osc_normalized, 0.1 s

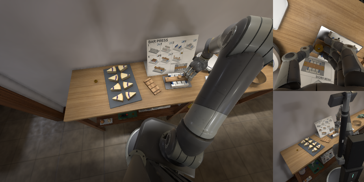R 630 -74 85, 0 0 -100, -74 67 0, 33, tips 0 -29 176, 30 26 178, 0 27 178, -30 27 178. Base. Camera 1 178 755, 44 16 -88, 34 -94 0

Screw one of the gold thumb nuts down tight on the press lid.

[0.000, 0.003, 0.001, 0.000, 0.000, 0.005, 0.56, 0.000, 0.000, 0.000, 0.000, 0.000, 0.000, 0.000, 0.000, 0.000, 0.000, 0.000, 0.000, 0.000, 0.000, 0.000]
